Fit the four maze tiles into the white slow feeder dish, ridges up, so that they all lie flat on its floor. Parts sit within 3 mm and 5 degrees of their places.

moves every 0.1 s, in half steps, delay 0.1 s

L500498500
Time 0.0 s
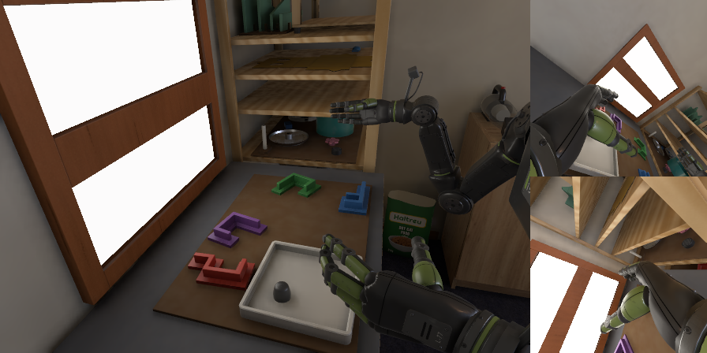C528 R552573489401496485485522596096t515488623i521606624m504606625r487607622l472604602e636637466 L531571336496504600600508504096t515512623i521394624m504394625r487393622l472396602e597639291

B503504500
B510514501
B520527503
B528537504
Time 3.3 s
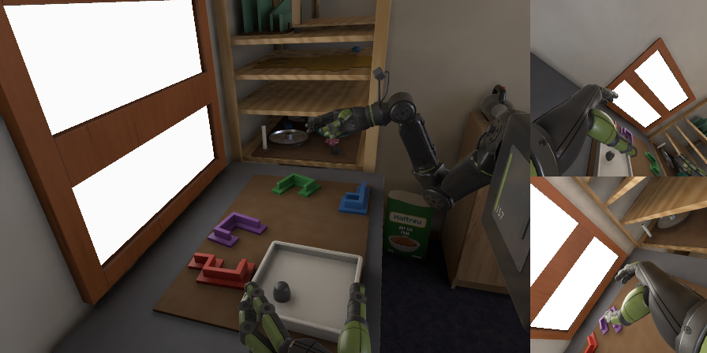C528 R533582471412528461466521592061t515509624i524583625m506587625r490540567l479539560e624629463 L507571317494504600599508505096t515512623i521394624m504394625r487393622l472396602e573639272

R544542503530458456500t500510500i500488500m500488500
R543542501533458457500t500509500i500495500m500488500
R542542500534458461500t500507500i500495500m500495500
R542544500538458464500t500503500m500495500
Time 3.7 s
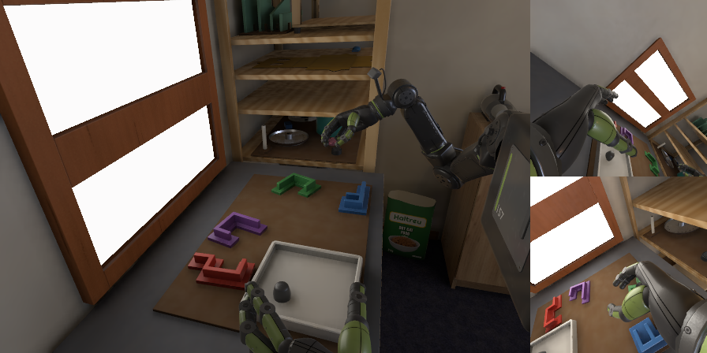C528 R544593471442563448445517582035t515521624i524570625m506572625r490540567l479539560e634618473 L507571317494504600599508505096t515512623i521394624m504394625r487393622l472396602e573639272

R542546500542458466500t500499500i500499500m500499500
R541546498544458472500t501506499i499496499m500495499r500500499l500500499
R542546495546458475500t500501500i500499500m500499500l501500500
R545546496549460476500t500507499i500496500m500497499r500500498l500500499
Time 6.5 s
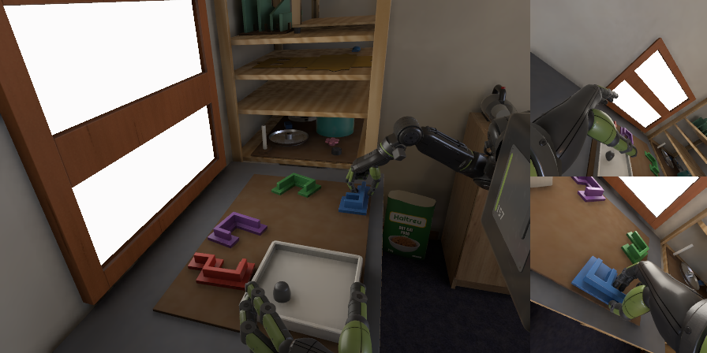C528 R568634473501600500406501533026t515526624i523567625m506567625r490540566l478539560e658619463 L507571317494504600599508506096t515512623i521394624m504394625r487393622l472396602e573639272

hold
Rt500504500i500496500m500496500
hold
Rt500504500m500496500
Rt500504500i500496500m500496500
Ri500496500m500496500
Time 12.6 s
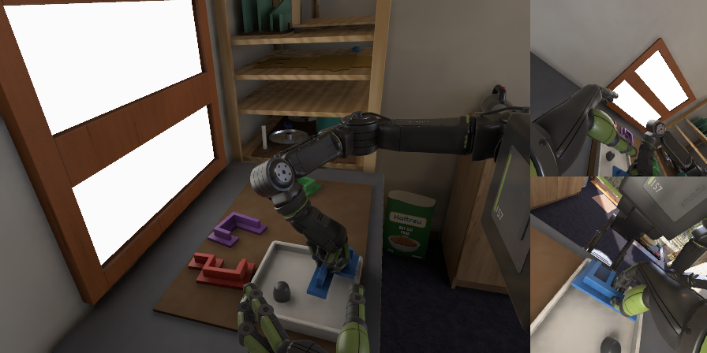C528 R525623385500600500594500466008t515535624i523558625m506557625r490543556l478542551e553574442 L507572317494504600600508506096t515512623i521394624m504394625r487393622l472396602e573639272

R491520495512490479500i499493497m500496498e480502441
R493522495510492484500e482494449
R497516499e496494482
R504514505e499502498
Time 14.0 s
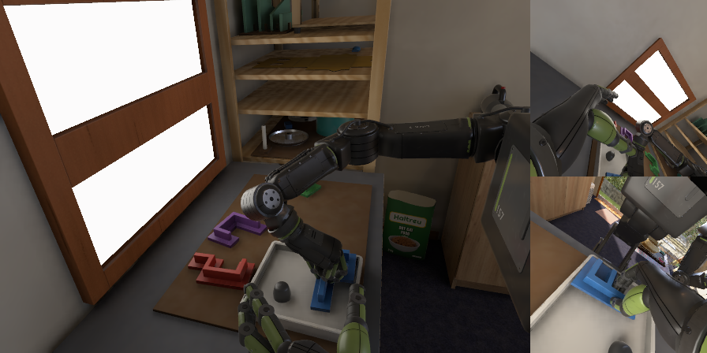C528 R525631385510599506595493471008t515535624i523557625m506557625r490543556l478542551e550576433 L507572317494504600600508506096t515512623i521394624m504394625r487393622l472396602e573639272

hold
R504508503491506504500
R502508504481510507500
R502510504485508505500
R504512503
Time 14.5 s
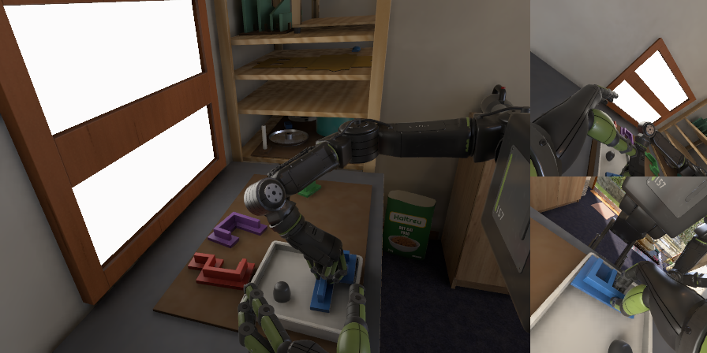C528 R525632385507600498594493467008t515534624i523557625m506557625r490543556l478542551e552577437 L507572317494504600600508506096t515512623i521394624m504394625r487393622l472396602e573639273

R503504501
R503504501
hold
R504504503
hold
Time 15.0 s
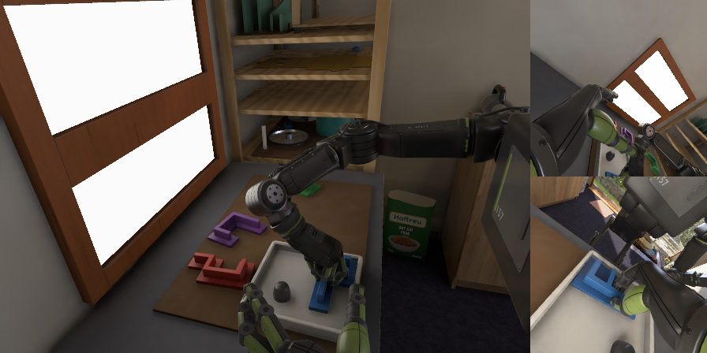C528 R525633385506600497594493467008t515535624i523557625m506557625r490543556l478542551e553578439 L507572317494504600600508506096t515512623i521394624m504394625r487393622l472396602e573639272

hold
hold
R504504503500502500500
R504502503500504500500
hold
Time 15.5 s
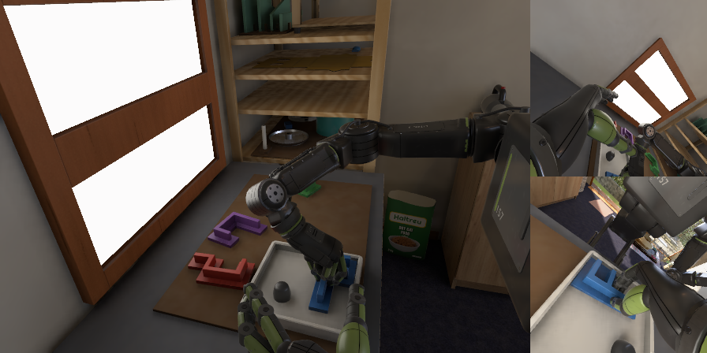C528 R525633385506600496594493466008t515535624i523557625m506557625r490543556l478542551e553578439 L507572317494504600600508506096t515512623i521394624m504394625r487393622l472396602e573639272

Rt502508498i499496499m500497499
Rt501503499i500499499m500499499
Rt500499500i500501500m500501500
R503500501t500497500i500503500m500503500
R503494501t500495500i500505500m500505500
R503474501t500495500i500506500m500506500r500498504l500498504
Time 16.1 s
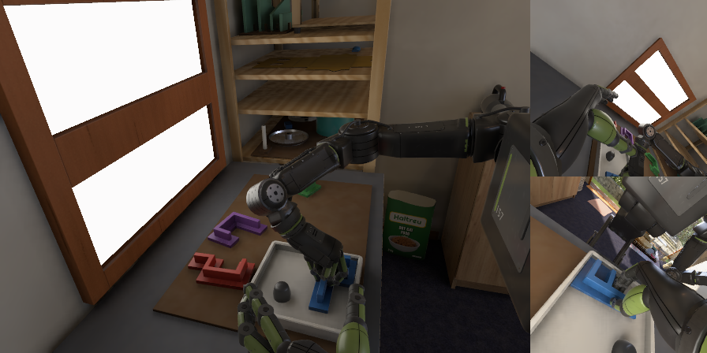C528 R525633385506600497593493465011t514533624i523558625m506559625r490543556l478542551e553579440 L507572317494504600600508506096t515512623i521394624m504394625r487393622l472396602e573639272

R501452502t500495500i500506500m500506500l500499503e500470504
R495436503498506501500i500505500m500505500r500498507l501498506e497464504
R484432503498516501500r500500504e500468504
R458450509497534504500r500500504l500500503e500476504
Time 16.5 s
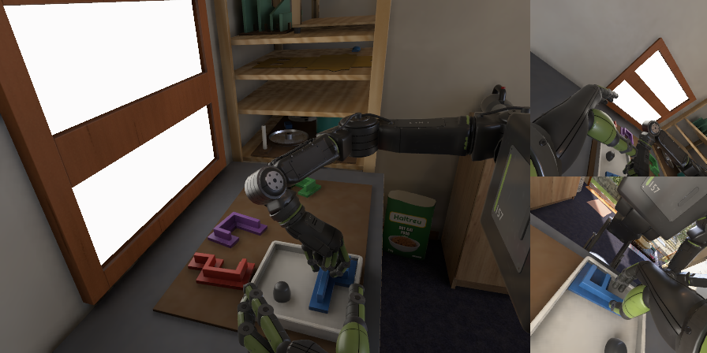C528 R525625385506600496593493463023t514527624i523565625m506566625r490541560l478540554e553574440 L507572317494504600600508506096t515512623i521394624m504394625r487393622l472396602e573639272

R432476515496550506500r500500502l500500502e503488505
R411492519495566507500r500500502l500500502e503496505
R400496518495574509500r500500502l501499502
R395498518496578511500
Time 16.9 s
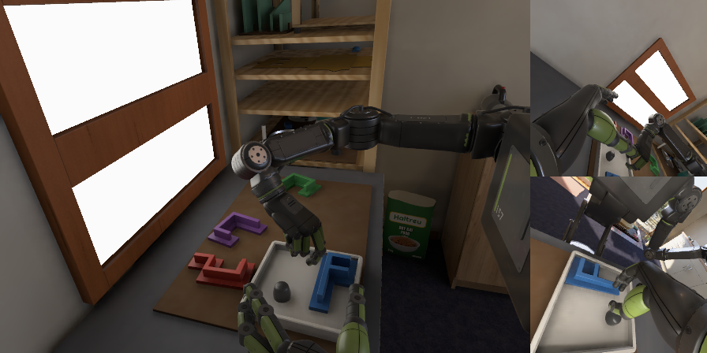C528 R511618387501600492575494434025t514527624i523567625m506567625r490541564l478540558e553571441 L507572317494504600600508506096t515512623i521394624m504394625r487393622l472396602e573639272

R395500518499580512500r500499501
R393500519499580512500
R394500516502578513500e496492487
R402500514503572512500e493486481
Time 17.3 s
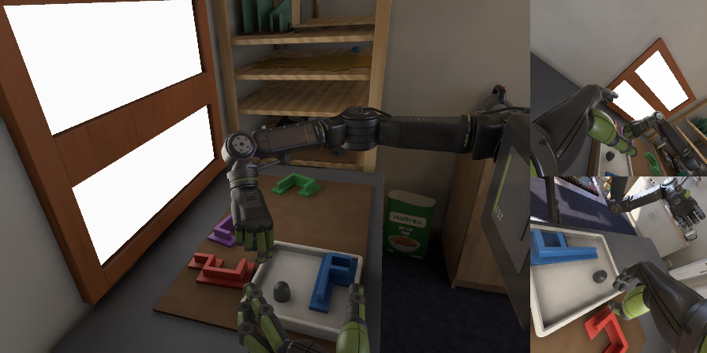C528 R487618391490599494526497404025t514527624i523567625m506567625r490540566l479539559e552571440 L507571317494504600600508506096t515512623i521394624m504394625r487393622l472396602e573639272

R415504513503564510500
R437522508502546508500
R462540505503528505500
R483544502502514504500
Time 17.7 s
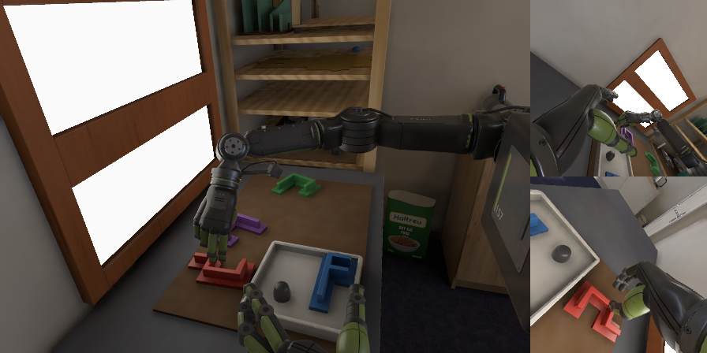C528 R469621394483599502481499402025t514527624i523567625m506567625r490540566l479539559e551570435 L507572317494504600600508506096t515512623i521394624m504394625r487393622l472396602e573639272

R496534502
R503518501
hold
hold
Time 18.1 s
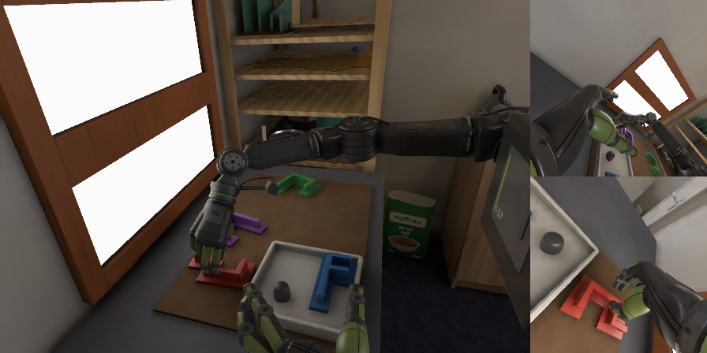C528 R466628394482598504475500403025t514527624i523567625m506567625r490540566l479539559e550574433 L507572317494504600600508506096t515512623i521394624m504394625r487393622l472396602e573639272

hold
hold
R502512504501500502500
R503526505
R503530505
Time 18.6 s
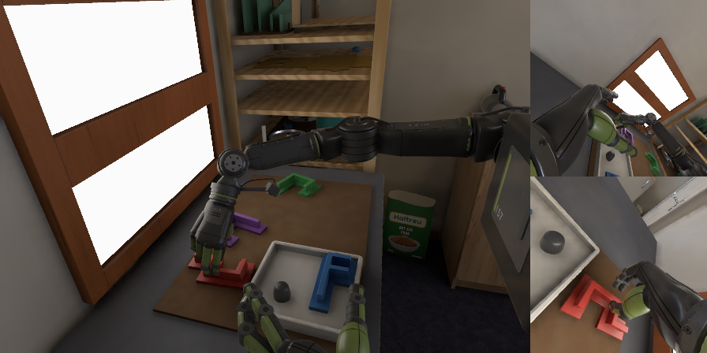C528 R466629394482598505475500403025t514527624i523567625m506567625r490540566l479539559e550575433 L507572317494504600600508506096t515512623i521394624m504394625r487393622l472396602e573639272

R502524504
R503514501
R504504498
hold
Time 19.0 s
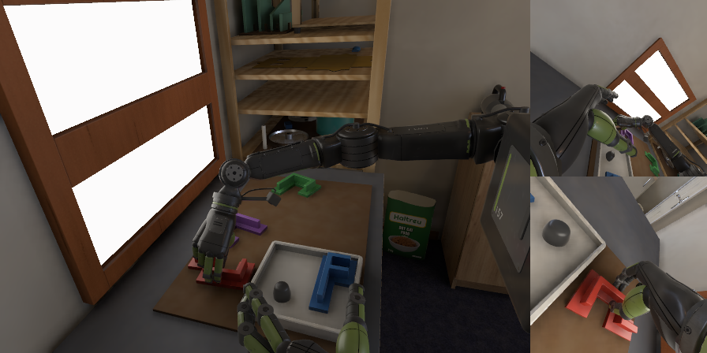C528 R466635395482598505475500403025t514527624i523567625m506567625r490540566l479539559e550578433 L507572317494504600600508506096t515512623i521394624m504394625r487393622l472396602e573639272

hold
hold
Rt501505500i500496500m500496500
hold
Rt500505500m500496500
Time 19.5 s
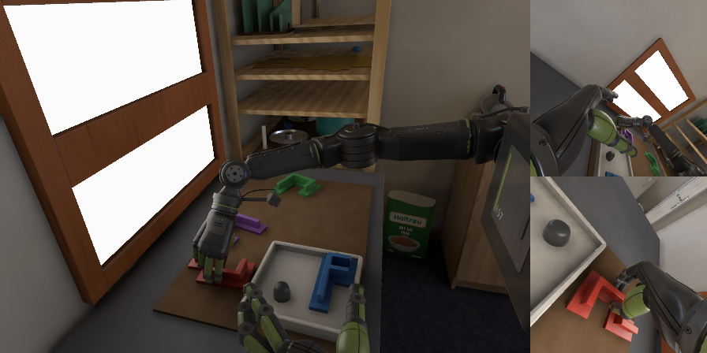C528 R466635395482598505475500403022t515529624i523565625m506566625r490540566l479539559e550578433 L507572317494504600600508506096t515512623i521394624m504394625r487393622l472396602e573639272

Rt500504500i500496500m500496500
Rt500504500i500496500m500496500
Rt500504500m500496500
Rt500504500i500496500m500496500
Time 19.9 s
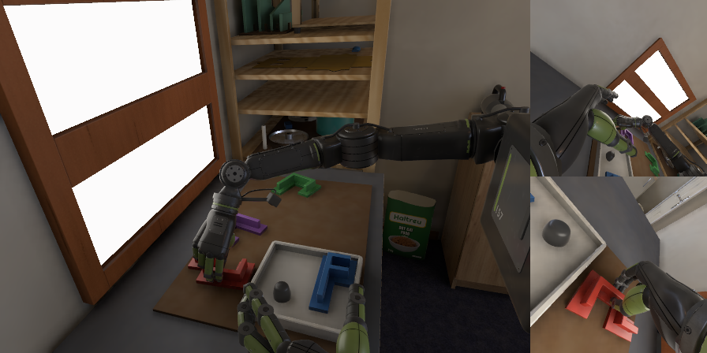C528 R466635395482598505475500403012t515534624i523560625m506561625r490540566l479539559e550578433 L507572317494504600600508506096t515512623i521394624m504394625r487393622l472396602e573639272

Rt500499500i500496500m500496500
Rt500502499i500500499m500499500
Rt501507498i500499499m500499499r500500499l500500499
Rt501513496i499498499m500498498r500500497l500500497
